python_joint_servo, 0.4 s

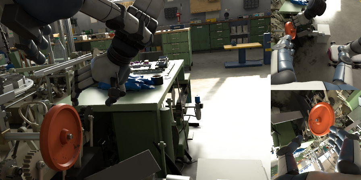R joints 111 8 43 92 -120 -60 67, 669 -123 955, 65 -26 -71, 69 59 41, 75, tips 0 -47 145, 23 46 147, 0 46 147, -23 46 147. L joints 138 42 21 98 15 -54 -22, 520 171 1119, 0 -84 -54, -100 3 -4, 126, tips 0 76 145, 23 -74 147, 0 -74 147, -23 -74 147. Torso joints 251. Camera 362 504 1132, 28 -93 -24, -96 -26 -12
right.servo_j([1.935, 0.147, 0.745, 1.598, -2.100, -1.050, 1.176])
right.gripper.move(0.075)
right.move_thumb(0.000, -0.047, 0.145)
right.move_index(0.023, 0.046, 0.147)
right.move_middle(0.000, 0.046, 0.147)
right.move_ring(-0.023, 0.046, 0.147)
left.servo_j([2.409, 0.730, 0.366, 1.712, 0.265, -0.935, -0.390])
left.gripper.move(0.126)
left.move_thumb(0.000, 0.076, 0.145)
left.move_index(0.023, -0.074, 0.147)
left.move_middle(0.000, -0.074, 0.147)
left.move_ring(-0.023, -0.074, 0.147)
torso.move(0.251)

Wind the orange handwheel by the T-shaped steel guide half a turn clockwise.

right.servo_j([1.713, -0.088, 0.751, 1.100, -2.111, -1.130, 1.265])
right.gripper.move(0.076)
right.move_thumb(0.000, -0.048, 0.145)
left.servo_j([2.407, 0.730, 0.367, 1.712, 0.265, -0.935, -0.391])
